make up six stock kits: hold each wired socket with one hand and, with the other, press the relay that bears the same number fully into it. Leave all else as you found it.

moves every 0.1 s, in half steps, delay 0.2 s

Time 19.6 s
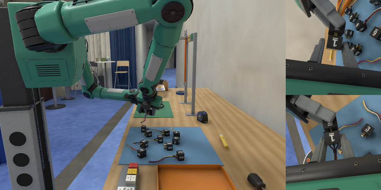C512 R506575484504577564590526464029e516469383 L511576489549517414474597505036e405564586

hold
hold
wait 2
R499498503504502498500 L497498493498500501500
R501498506 L494498487
R501498506500496500500 L493496484502504499500
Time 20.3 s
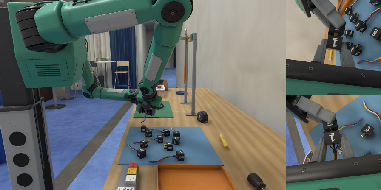C512 R506575484504577564590526464029e516470382 L511576489549517414474597505027e405564585

R502496510496492502500 L492496482505510498500
R501498513502500499500 L493498484498504501500
R501498513509508496500 L492498486489496505500
R500498509505502498500 L492498482496500502500
R502496505497494499500 L494496481505510498500
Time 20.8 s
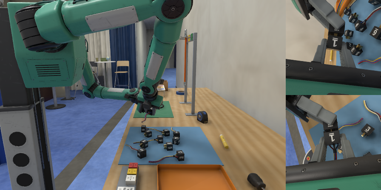C512 R506575484503577563589526464029e516471382 L511576489548517414474596505027e405564585

R502498510502498499500e502506504 L493498485500504500500
R501500513509506496500e498552466 L492500488493496503500
R500498509504502498500e501520493 L492498482498502501500
R502496505496494502500 L494494481505510498500
R503496512500498500500 L493496485500504500500
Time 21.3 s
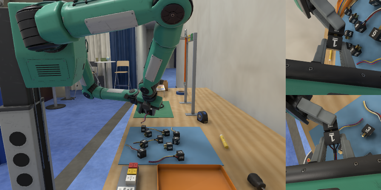C512 R506575484505576565589526463029e516472381 L511576488549517414474596505027e405564585

R501500513509506496500 L492500488491496504500e496508491
R500498509504502498500 L493498484496502502500
R502496505496494502500 L494496481505508498500
R503496512502498499500 L493496485500504500500
R501500513509506496500 L492500486493496503500
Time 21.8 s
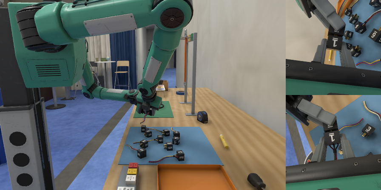C512 R506575483503577563590526464029e516469383 L511575488548518414475597506027e407563586

R501498508504502498500 L492498482498502501500
R501496506496494502500 L494496481505510498500
R501498513501498497500 L493496485500504500500
R501500513509506496500 L492500488491496504500
R501498508504502498500 L492498482496502502500
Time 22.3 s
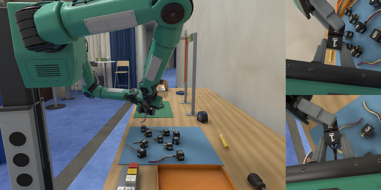C512 R506575483502578563590526465029e516469383 L511575488547518414475597507027e407563586

R502496505496494502500 L494496481505508498500
R501496513502498499500 L493496485500504500500
R499500513509506496500 L492500488493496503500
R500498509504502498500 L492498482498502501500
R502496505496494502500 L494496481505510498500
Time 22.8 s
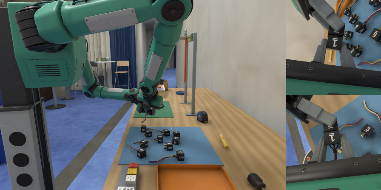C512 R506575484504577564590526464029e516472380 L511576488548517414474596505027e406564586

R502498510500498500500e502502510 L493496485500504500500
R501500513509506496500 L492500488493496503500
R500498509504502498500 L492498482498502501500
R501496506496494502500 L494496481505508498500
R502498510502498499500 L493496485500504500500
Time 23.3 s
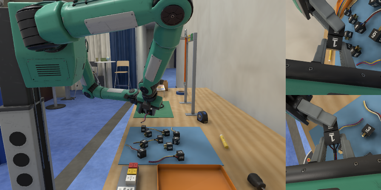C512 R506575484505576565589526463029e516473380 L510576488549517414473596504027e406564586

R501500513509506496500 L492500488491496504500
R501498508503502497500 L492498482496502502500
R501496506496494500500 L494494481505510498500
R500498511502498499500 L493496485500504500500
R501500513509506496500 L492500488493496503500
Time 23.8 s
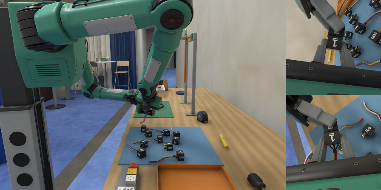C512 R506575483504577564590526464029e516470382 L510575487548518414474596505027e407563586

R501498508504502498500 L492498482496500502500
R502496505496494502500 L494496481505508498500
R500498511500498500500 L493496485500504500500
R499500513509506496500 L492500488492498501500
R500498509504500498500 L493498484496502502500
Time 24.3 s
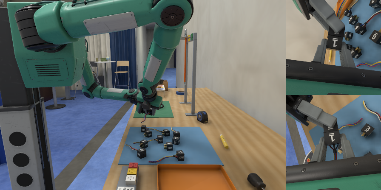C512 R506575483503577563590526464029e516470382 L511575487548519414474596507027e407563586

R502496505496494502500 L494496481505508498500
R502498510502498499500 L493496485500504500500
R499500513509506496500 L492500486493496503500
R501498508504502498500 L493496484498502501500
R502496505496494502500 L494494483505508498500
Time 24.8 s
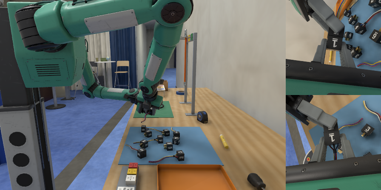C512 R506575484503577564590526464029e516473379 L510576487548518414474596505027e406564586

R502498510500498500500e501506508 L493498485500504500500
R499500512507506497500e497550469 L492500488491496504500
R500498509503502497500 L493496484496502502500
R502496505497494499500 L494494483505508498500
R502498510502498499500 L493496485500504500500
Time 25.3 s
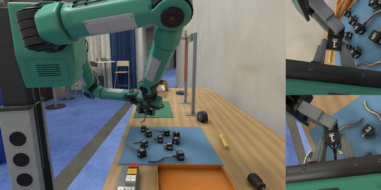C512 R506575484504576564589526463029e516473379 L510576487548517414473596504028e406564586

R499502512507506497500 L492500488493496503500
R500498509504502498500 L493498485498502501500
R502496505496494502500 L494496483505508498500
R501498508500498500500 L493498485500504500500
R499500512509506496500 L492500488491496504500
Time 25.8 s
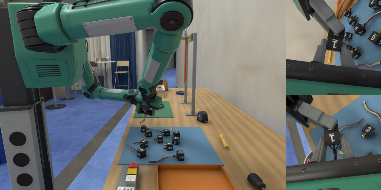C512 R506575484504577564590526464029e516471381 L510575486548518414474596506028e407564586

R500498509507504497500 L493496485493498503500
R502496505502500499500 L495496485500502500500
R502498504498498501500 L497496493
R499500503 L497498497502502499500
R497500497498498501500 L498498501
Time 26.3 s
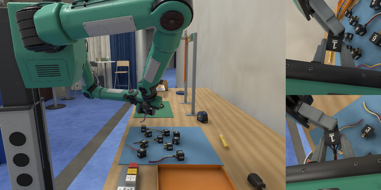C512 R506575484504576565589526463029e516474379 L510576486549517414473596504027e406564585

R495500494 L500498504502500499500
R495500494 L501498506
R495500494 Le505492506
hold
hold
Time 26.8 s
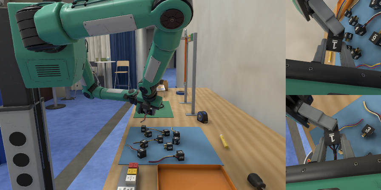C512 R506575484504576565589526464029e516473379 L510576486549517414473596504027e406564586

hold
hold
L497498499500500500500
hold
hold
hold
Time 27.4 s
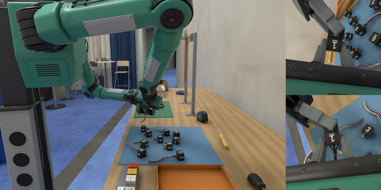C512 R506575483504576564589526464029e516473379 L510576486549517414473596504027e406564586

L497498499
hold
hold
R498500496498500501500
hold
hold
L497498499
hold
hold
L498498501500500500519
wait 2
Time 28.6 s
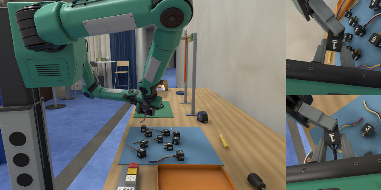C512 R506575483503577564589526464029e516473379 L510576485549517414473596504027e406564586

L497498499
R502496495499500498500 L495496504502500499500
R512492484 L494494520503500497500
R531492471498504496500 L489492538504500498489
R554496465497512493500 L478490549504502500500
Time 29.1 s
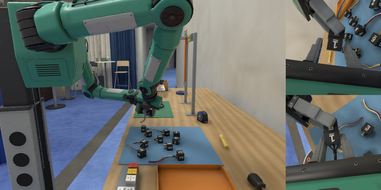C512 R506575482504577563590526464029e516471379 L509575487549518414473596504046e405563587

R576502464497518488500 L476492544509506505500
R589510464496520486500 L485498524516510512500
R598514465495520485500 L497504508523514518500
R602518468496520486500 L504508500526516519500
R600522468496520486500 L509510496528516518511
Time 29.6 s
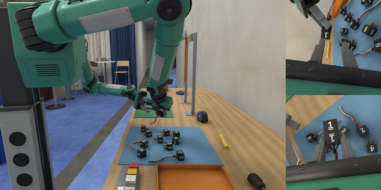C512 R524576473518578560586517452029e514470373 L505574496543528414469594515035e407553598

R596526470495520485500e502534495 L510510493528516518500
R591534472495520485500e503550497 L510510489528516518500
R588546476496520486500e505564502 L514510487528516518500
R571558481497516488500 L518510486528516518500
R539570489 L519510483529516520500
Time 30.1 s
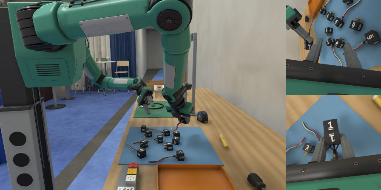C512 R551584466538577551577505436029e514480372 L508578495524555420458580542046e426549598

R511570495 L518512481529516520500
R497558499 L519512483528514518500
R496540500 L520512482528514518489
R496522500 L522512481528516518500
R498508501500500500514 L521512479526516519500
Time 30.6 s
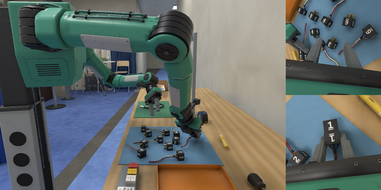C512 R559601464543576548573501432029e514496374 L514581490502576435454558567046e447547589

L520512480526516519500
L520512482528516518500
R497498499 L519512483528516518500
R497494499 L517512484528516518500
R497480499 L516512486528516518500
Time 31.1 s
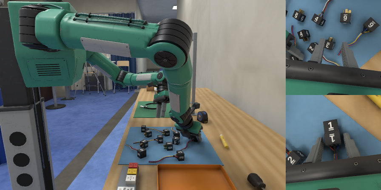C512 R559603464543576548573501432043e514497374 L520585485479588457457531585035e467542574

R497462497500502500503 L517510488527516516500
R492440493500504500500 L517512488524514515500
R487430482499510498500 L514514487518510512500
R476440462501524497500 L510518489511506506500
R462456445503534497500 L507516492505502502500
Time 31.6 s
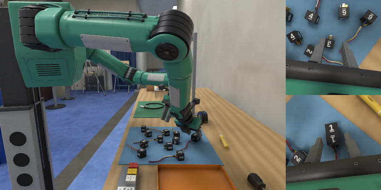C512 R558593463545576547572501431046e514488370 L525589482461590482467504594035e481537557

R453468429502538495500 L504508494
R448476423500538496500
R443484418500538496500
R443492418502538495500
R445502417502538495500
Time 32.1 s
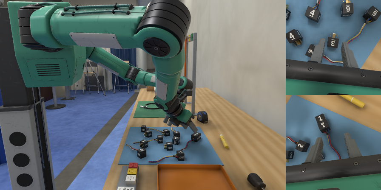C512 R547584446559574532547500412046e504491351 L526592480458590486468500595035e482536553

R449512424500536496500
R456520436500532496500
R465524452500524496500 L499500503
R478528470499514498500
R488524488
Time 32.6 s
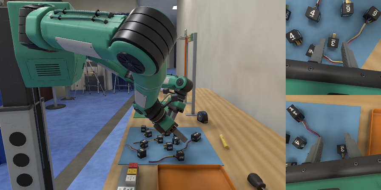C512 R534587425570571511516500401046e495500340 L527592480459590486468500595035e482536553

R494512496
hold
hold
hold
hold
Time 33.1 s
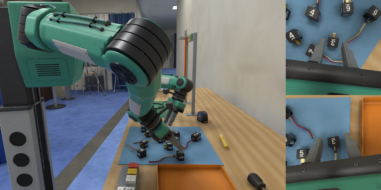C512 R533590423570571510514500401046e494502340 L527592480459590486468500595035e482536553

R499498503
R500498504 L497498503
hold
L497498503
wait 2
R497510503 L499510503500502500500
R497524503 L499524503
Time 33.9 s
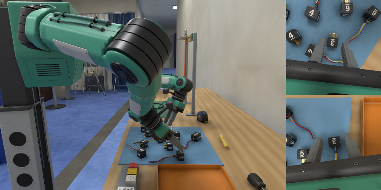C512 R533591423570571510514500401046e495502340 L527592480459590486468500595035e482536553

R499538503 L498538501
R499544503 L498544501
R496540502500502500500 L498542501
R496530502 L498532501
R498516501 L496518502e504500494
